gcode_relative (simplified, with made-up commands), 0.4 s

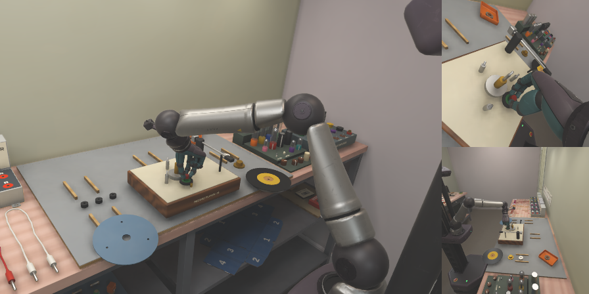R 621 60 107, 0 0 -100, 26 -97 0, 8, tips 16 35 124, 23 57 125, 6 59 125, -10 43 56, -22 41 51. Base. Camera -115 644 637, 65 -64 -41, -66 -74 11

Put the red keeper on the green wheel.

G91 G1 X0.0 Y0.0 Z0.0 A0.0 B0.0 C-0.7 S27.2
M100 (thumb) -0.2 -16.6 1.3
M100 (index) 0.3 14.8 0.4
M100 (middle) 0.0 15.3 1.5
M100 (ring) 0.1 -0.7 2.0
M100 (little) -0.5 -1.0 1.0
